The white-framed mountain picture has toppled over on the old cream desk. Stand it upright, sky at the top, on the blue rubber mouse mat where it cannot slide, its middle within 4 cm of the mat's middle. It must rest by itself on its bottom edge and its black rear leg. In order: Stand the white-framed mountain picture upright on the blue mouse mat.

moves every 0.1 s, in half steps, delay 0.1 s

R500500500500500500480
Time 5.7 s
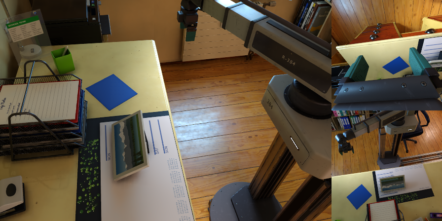C547 R529670527500600500520500402094e543622507

R481500490505500509500
R450498473512498523500
R414492450518496540500
R389480431523496553500
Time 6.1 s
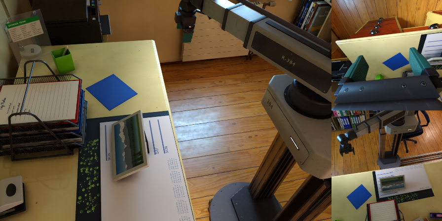C547 R520670522487599507521509403087e542622499

R375468417524498562500
R376456408523500564500
R381446404516500564500
R386438400513500566500
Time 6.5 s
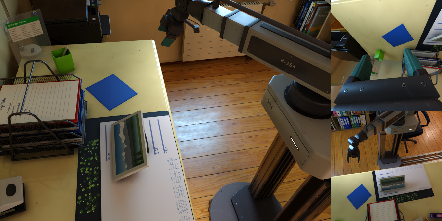C547 R497663505450584520514530406074e540622478

R395430395508502565500
R404424392506502564500
R411416387502502565500
R420412386499502564500
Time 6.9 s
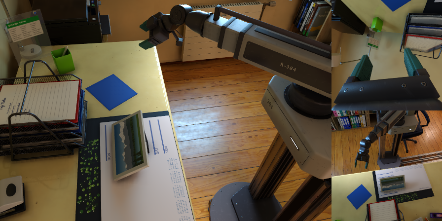C547 R478649485421557524498536407074e537622459

R428408381495504563500
R438406378491504565500
R448404376485504565500
R454402374481506566500
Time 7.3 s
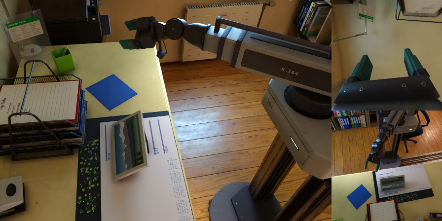C547 R465632462406522525481526405074e535622440

R464410381477506561500
R475426394478506552500
R482436402478506546500
R484440402474510545500
